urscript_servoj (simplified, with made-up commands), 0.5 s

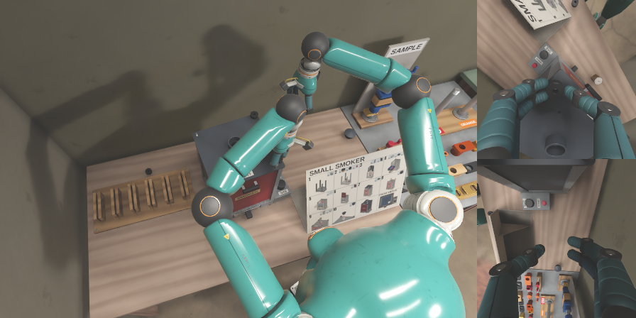R joints 115 64 -72 79 105 -105 55, 537 -237 386, 1 0 -100, 98 -22 1, 35, tips 0 -27 145, 12 25 147, -12 25 147. L joints 117 27 -63 82 -79 104 -161, 433 -64 352, 0 0 -100, -45 89 0, 23, tips 0 20 143, 12 -20 145, -12 -20 145. Torso joints 454. Base. Camera 154 310 1109, 40 -31 -86, -60 -80 1
right: servoj([2.0008, 1.1195, -1.2572, 1.3732, 1.8368, -1.8296, 0.9632])
right: rq_move(185)
right: set_thumb([0.000, -0.027, 0.145])
right: set_index([0.012, 0.025, 0.147])
right: set_middle([-0.012, 0.025, 0.147])
left: servoj([2.0353, 0.4736, -1.0912, 1.4294, -1.3763, 1.8163, -2.8069])
left: rq_move(209)
left: set_thumb([0.000, 0.020, 0.143])
left: set_index([0.012, -0.020, 0.145])
left: set_middle([-0.012, -0.020, 0.145])
set_torso([0.454])
set_base([0.000, 0.000, 0.0000])

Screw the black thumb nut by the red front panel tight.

right: servoj([2.0040, 1.1205, -1.2561, 1.3739, 1.8371, -1.8314, 0.9641])
right: rq_move(184)
right: set_thumb([0.000, -0.026, 0.145])
left: servoj([2.0730, 0.4893, -1.1472, 1.4297, -1.3332, 1.7742, -2.2040])
left: rq_move(191)
left: set_thumb([0.000, 0.025, 0.145])
left: set_index([0.012, -0.024, 0.146])
left: set_middle([-0.012, -0.024, 0.146])
set_base([0.000, 0.000, -0.0002])
